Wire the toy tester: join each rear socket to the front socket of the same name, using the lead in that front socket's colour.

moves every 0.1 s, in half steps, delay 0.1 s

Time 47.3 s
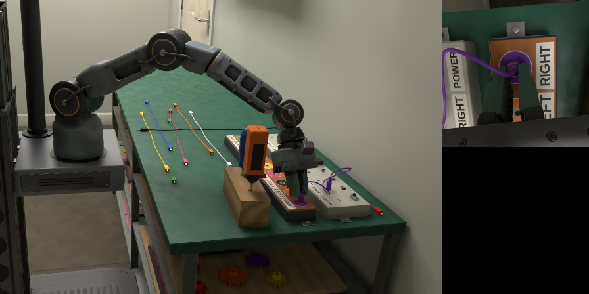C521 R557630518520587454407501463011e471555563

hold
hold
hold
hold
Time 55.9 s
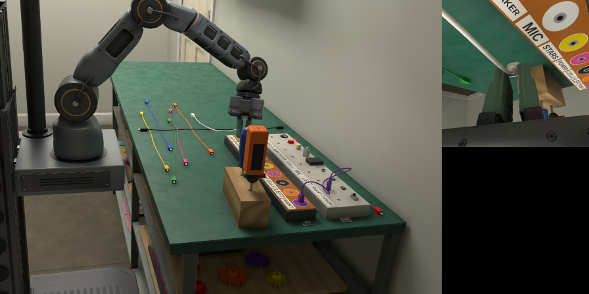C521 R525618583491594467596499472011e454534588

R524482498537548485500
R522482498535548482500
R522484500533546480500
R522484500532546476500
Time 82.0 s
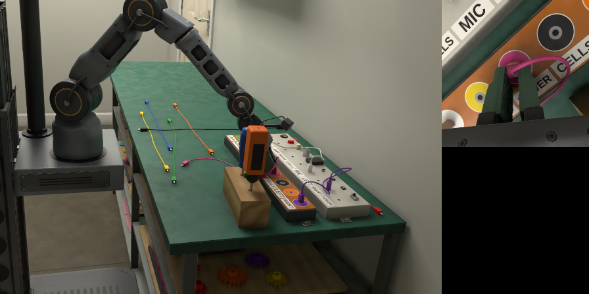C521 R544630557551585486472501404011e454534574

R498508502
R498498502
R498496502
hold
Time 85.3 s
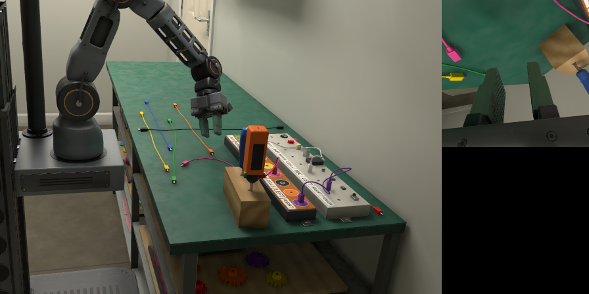C521 R499619584514577437592467481028e433524592

R450512532458462527500
R446516532460462525500
R446522528462466525500
R449534520468472524500
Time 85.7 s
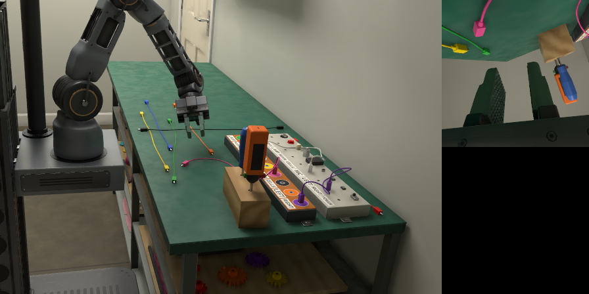C521 R487622591521558421598486515028e434526601

R464540507475482522500
R484538495485496515500
R497526490495502508500
R502512494
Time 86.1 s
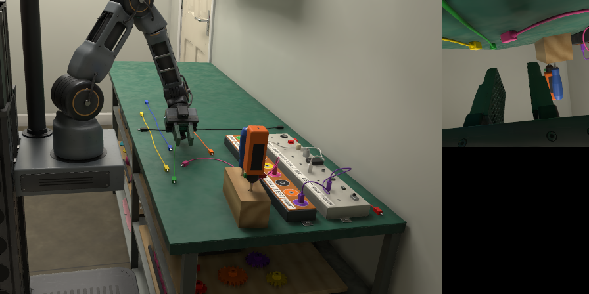C521 R483630591520550416597500523028e440531607

R500502498
hold
hold
R506498498500506500500
R510498493498516500500
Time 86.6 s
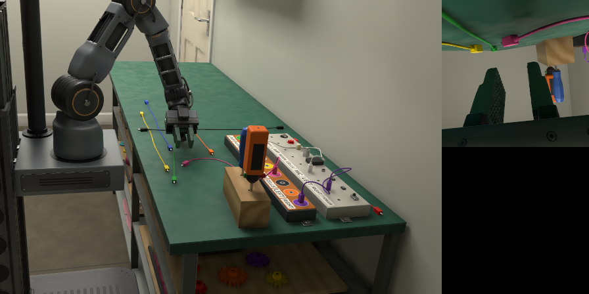C521 R483630590520550416597500523028e440531607

R512498493500534500500
R510500495500550500500
R510500495500560500500
R510500495500562500500
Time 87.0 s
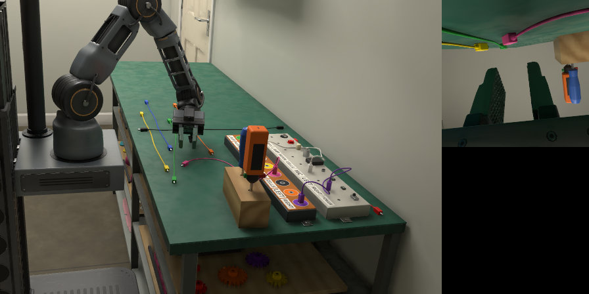C521 R485630589494550414600500494028e449536607

R508500495500556500500
R508500495500550500500
R508502493500532500500
R508504493500514500500
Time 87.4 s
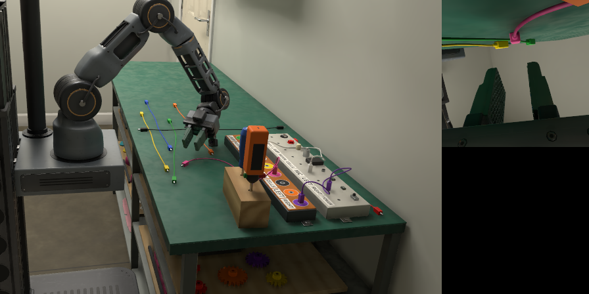C521 R487630588461550423589500455028e457541604

R504502496
R502500498500502500500
hold
hold
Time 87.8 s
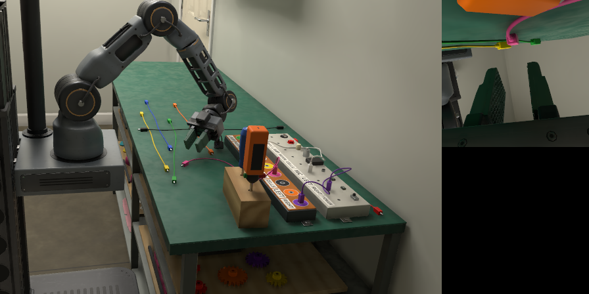C521 R488630587458550425587500451028e457541603

R495508492498496500500
R491518483498494500500
R488522477500494500500
R486522475500494500500
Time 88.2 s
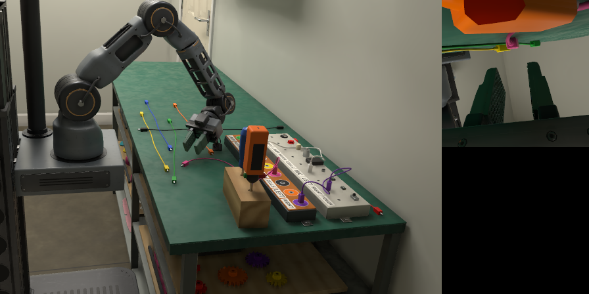C521 R487633585460549423589500453028e458542603

R488522479
R491520483
R495516490
R498512498
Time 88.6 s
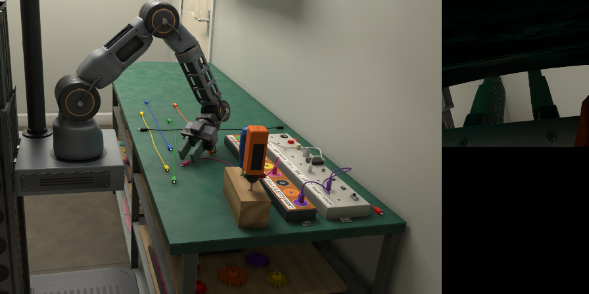C521 R484637580461549422589500455028e459543602

R500508500
hold
hold
R500502500502500500472
hold
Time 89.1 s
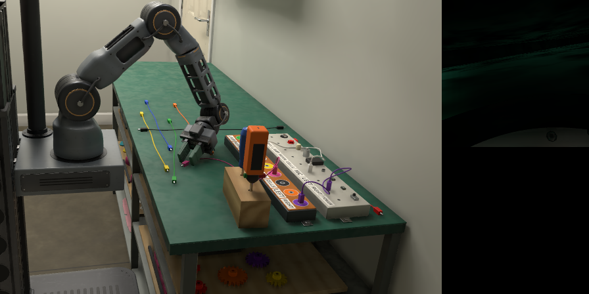C521 R484638580461549422589500455028e460543602

hold
hold
hold
hold
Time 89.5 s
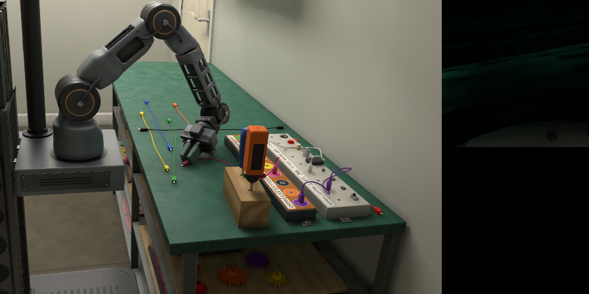C521 R484638580462550422589500455011e460543602

hold
hold
R502482498502502496500
R510460493505504488500
R533438482512512473500
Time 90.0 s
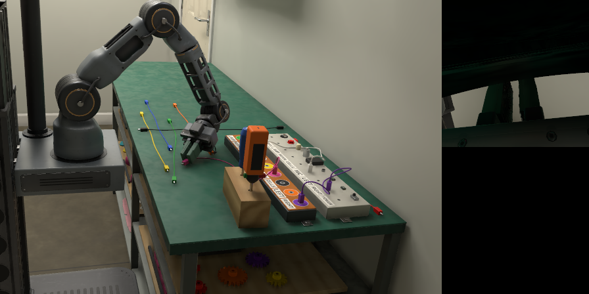C521 R485634580463553424589496454011e457539600

R556426468517522463500
R575430457519530457500
R585442450521534454500
R589454450521534452500
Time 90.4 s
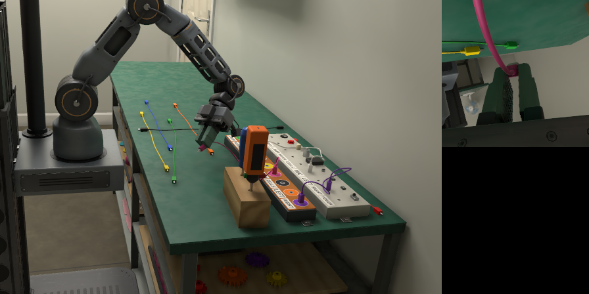C521 R500620571468574441573479435011e449532589

R591460448521532452500
R594466445521532450500
R596470445521532450500
R600472443519534451500
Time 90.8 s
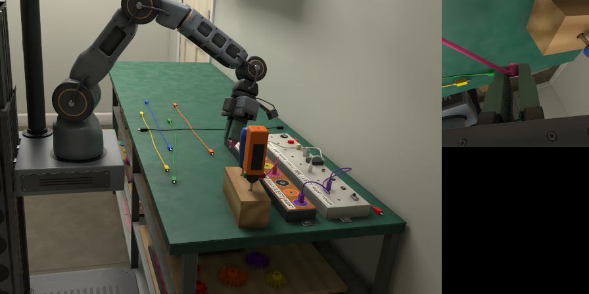C521 R521611559486591460544469416011e450531581

R604476441517534451500
R606480440517536451500
R606484440517536451500
R606488442517538451500
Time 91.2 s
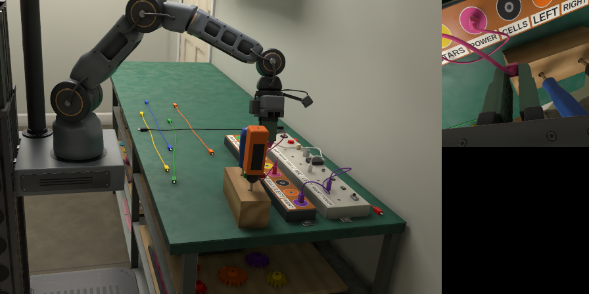C521 R543606546511595472508471405011e457537573

R606492442517538451500
R606498440517538453500
R606508440517536455500
R602528445515530461500
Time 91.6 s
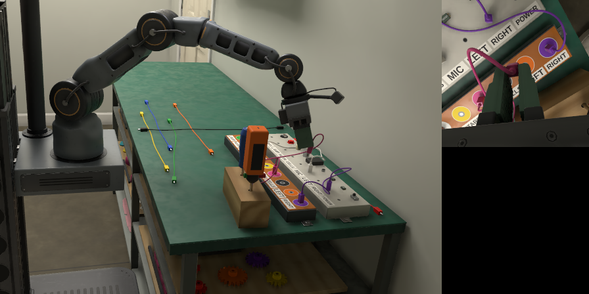C521 R566605532537590477473487405011e466548565

R593548451512524467500
R566574467509516481500
R533588486506508496500
R512576499504502502500
